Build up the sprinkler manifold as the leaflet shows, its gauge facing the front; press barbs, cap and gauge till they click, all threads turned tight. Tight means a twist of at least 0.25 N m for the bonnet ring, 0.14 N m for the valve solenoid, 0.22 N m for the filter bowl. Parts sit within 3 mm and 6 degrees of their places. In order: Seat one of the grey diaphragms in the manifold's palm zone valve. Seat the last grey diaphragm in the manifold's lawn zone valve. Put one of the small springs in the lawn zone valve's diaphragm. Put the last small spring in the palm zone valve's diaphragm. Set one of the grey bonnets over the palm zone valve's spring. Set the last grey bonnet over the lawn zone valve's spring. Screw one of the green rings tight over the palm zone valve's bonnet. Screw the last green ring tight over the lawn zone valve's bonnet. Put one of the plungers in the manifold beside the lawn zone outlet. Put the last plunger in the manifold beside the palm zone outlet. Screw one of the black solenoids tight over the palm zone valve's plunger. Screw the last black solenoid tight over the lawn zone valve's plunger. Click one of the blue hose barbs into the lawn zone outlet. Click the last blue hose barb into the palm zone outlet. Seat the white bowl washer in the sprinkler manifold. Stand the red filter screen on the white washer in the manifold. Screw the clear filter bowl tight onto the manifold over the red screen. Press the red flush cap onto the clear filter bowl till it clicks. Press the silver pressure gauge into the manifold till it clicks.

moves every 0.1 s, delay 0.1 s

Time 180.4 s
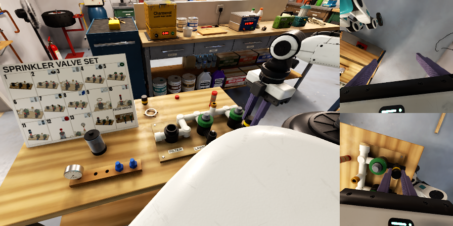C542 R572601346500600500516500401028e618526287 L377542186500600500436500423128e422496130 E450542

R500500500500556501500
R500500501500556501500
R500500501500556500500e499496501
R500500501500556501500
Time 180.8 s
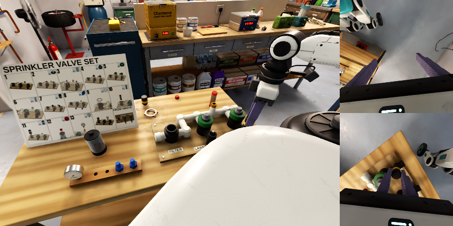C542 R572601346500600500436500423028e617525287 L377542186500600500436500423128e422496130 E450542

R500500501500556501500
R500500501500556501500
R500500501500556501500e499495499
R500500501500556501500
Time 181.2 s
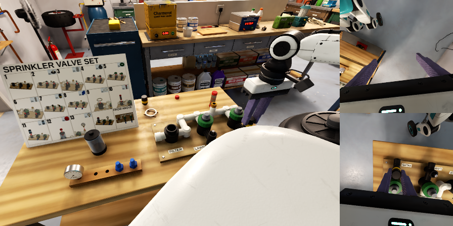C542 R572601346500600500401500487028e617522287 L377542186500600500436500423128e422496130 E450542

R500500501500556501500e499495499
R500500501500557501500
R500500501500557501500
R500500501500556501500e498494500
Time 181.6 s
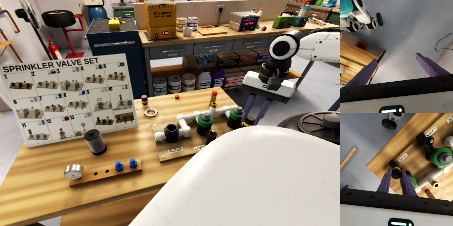C542 R572601346500600500426500567028e616519287 L377542186500600500436500423128e422496130 E450542

R501500501500556500500
R501500501500552500500
R501500501501532500500
R501500501501511500500
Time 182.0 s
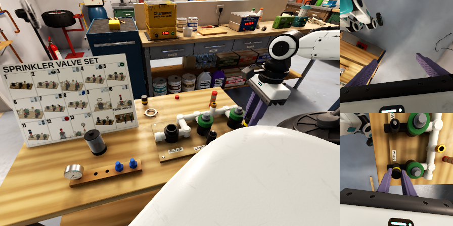C542 R572601346500600500500500600028e615515288 L377542186500600500436500423128e422496130 E450542

Re501504499
hold
hold
R501500501500500500510
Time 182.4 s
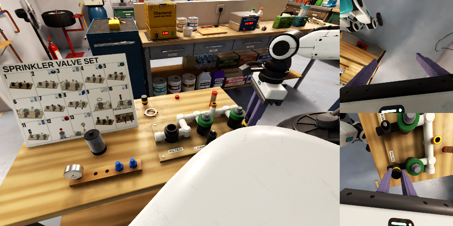C542 R572601346500600500510500599028e615515288 L377542186500600500436500423128e422496130 E450542

hold
hold
hold
R500500499500495500500
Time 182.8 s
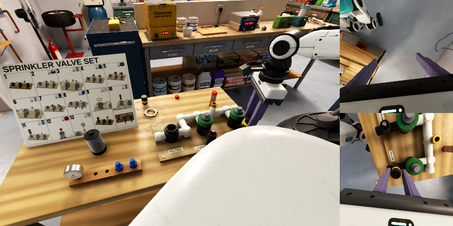C542 R572601347500600500511500599038e615515287 L377542186500600500436500423128e422496130 E450542

R499500499500476500500
R500500499500455500500
R500500500500445500500
R500500500500444500500e504510499
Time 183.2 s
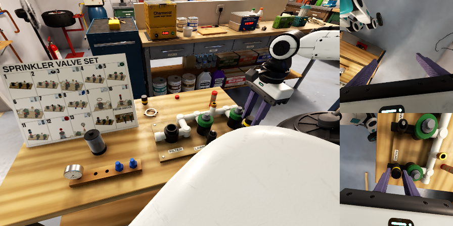C542 R572601346500600500464500593038e615516287 L377542186500600500436500423128e422496130 E450542

R500500500500444500500
R500500500500444500500
R500501500500444500500e502508500
R500500500500444500500
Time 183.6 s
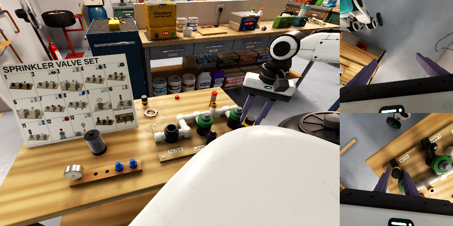C542 R572601346500600500406500534038e616520287 L377542186500600500436500423128e422496130 E450542

R500500500500444500500
R500500500500444500500e502508500
R500500500500444500500
R500500500501444500500
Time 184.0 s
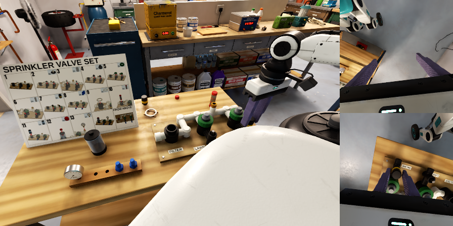C542 R572601346499600500413499451038e617523287 L377542186500600500436500423128e422496130 E450542

R500500500501444499500e501506500
R500500500500444499500
R500500500500444500500
R500500500500444500500e501506500
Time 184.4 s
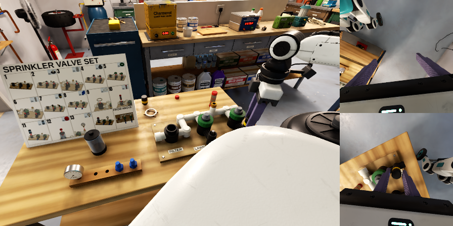C542 R572601346500600500481500402038e617526287 L377542186500600500436500423128e422496130 E450542

R500500500500444500500
R500500500500444500500e501506500
R500500500501444500500
R500500500501443500500
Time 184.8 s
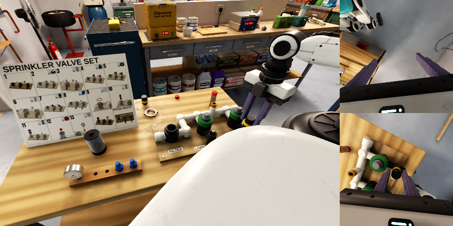C542 R572601346500600500562500421038e618528287 L377542186500600500436500423128e422496130 E450542

R500500500500444500500e500506502
R500500500500448500500
R500500500500468500500
R500500500500489500500
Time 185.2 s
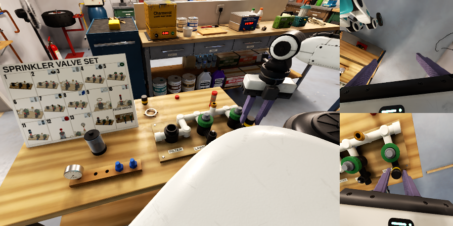C542 R572601346500600500600500491038e618530287 L377542186500600500436500423128e422496130 E450542

hold
hold
R500500500500500500461
hold
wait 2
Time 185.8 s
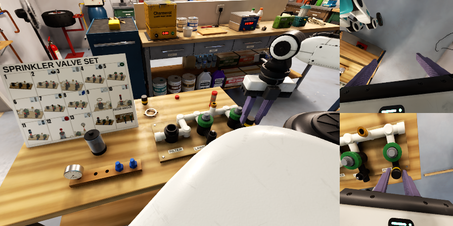C542 R572601346500600500600500493038e618530287 L377542186500600500436500423128e422496130 E450542

hold
hold
R500500500500504500500
R500500500500524500500
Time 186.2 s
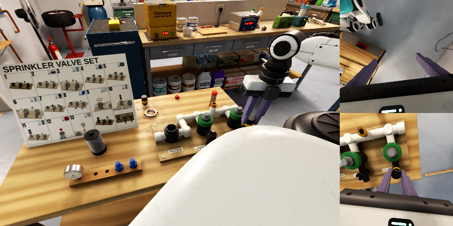C542 R572601346500600500600500492029e618530287 L377542186500600500436500423128e422496130 E450542

R500500500500546500500e499498501
R500500500500555500500
R500500500500556500500e500497499
R500500500500556500500
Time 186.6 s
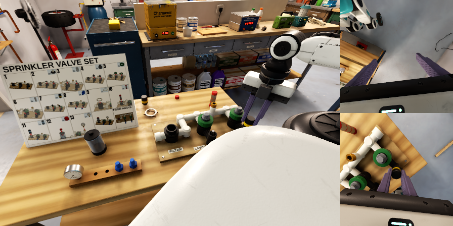C542 R572601346500600500565500424029e618529287 L377542186500600500436500423128e422496130 E450542

R500500500500556500500
R500500500500556500500e499496501
R500500500500556500500
R500500500500556500500
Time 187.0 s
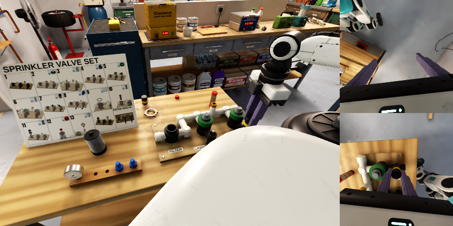C542 R572601346500600500496500400029e618527287 L377542186500600500436500423128e422496130 E450542

R500500501500556501500e499497500
R500500501500556501500
R500500501500556501500
R500500501500556501500e499495500
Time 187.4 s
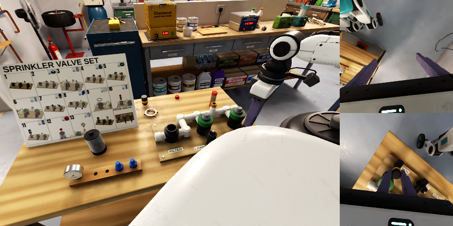C542 R572601346500600500422500438029e617524287 L377542186500600500436500423128e422496130 E450542

R500500501500556501500
R500500501500556501500
R500500501500556501500e499496499
R500500501500556501500
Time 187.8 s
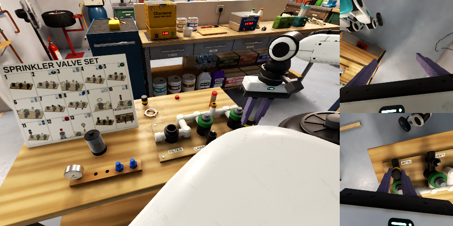C542 R572601346500600500402500519029e616521287 L377542186500600500436500423128e422496130 E450542

R500500501500556501500
R500500501500556501500e499494499
R500500501500556501500
R501500501500557500500
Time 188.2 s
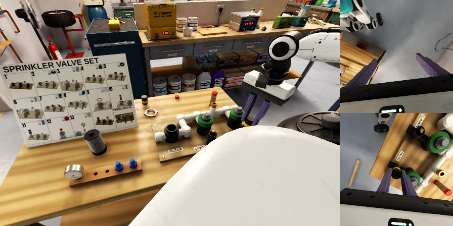C542 R572601346500600500449500586029e616519287 L377542186500600500436500423128e422496130 E450542

R500500501500554500500e498493500
R499500501500535500500
R499500501500514500500
hold
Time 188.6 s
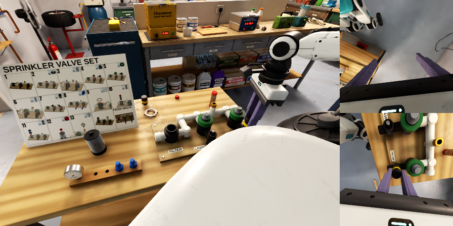C542 R572601346500600500506500600029e615516287 L377542186500600500436500423128e422496130 E450542

hold
R500500501500502500518
hold
hold
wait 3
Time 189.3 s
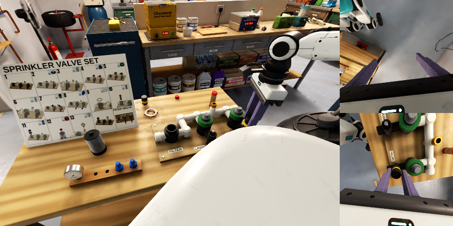C542 R572601347500600500508500600045e615516288 L377542186500600500436500423128e422496130 E450542

R500498499
R500489499
R499481500
R496481502
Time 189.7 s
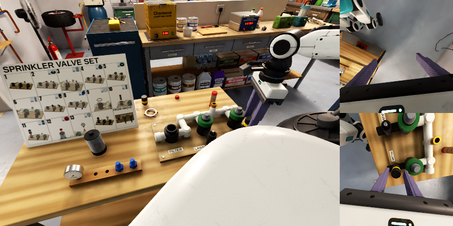C542 R572599346500600500509500600046e615515287 L377542186500600500436500423128e422496130 E450542

R490485505500498500500
R479488511500488501500
R468490517500477502500
R460492522500465502500e490516542
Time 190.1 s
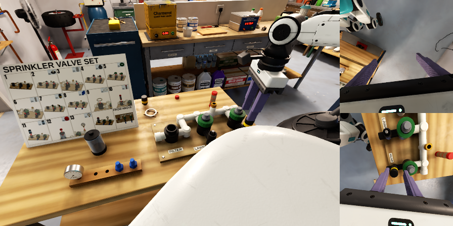C542 R567592349499600500501500600046e614515291 L377542186500600500436500423128e422496130 E450542

R456494524500457502500e486521547
R454496524501454503500e481522547
R454499524502454503500e477522545
R454500525502454504500e474526543
